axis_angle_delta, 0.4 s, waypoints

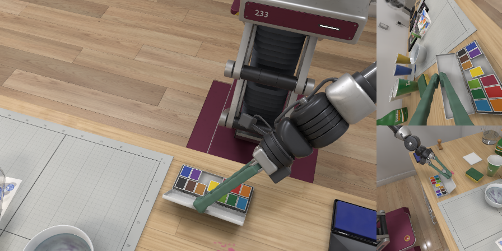R 644 -47 69, 53 -61 -60, -74 2 -67, 0. Camera 957 26 729, -58 -19 -79, -32 95 0

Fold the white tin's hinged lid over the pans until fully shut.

position: -1.9 0.0 0.6; rotation: -0.03 -1.00 0.01 17.0
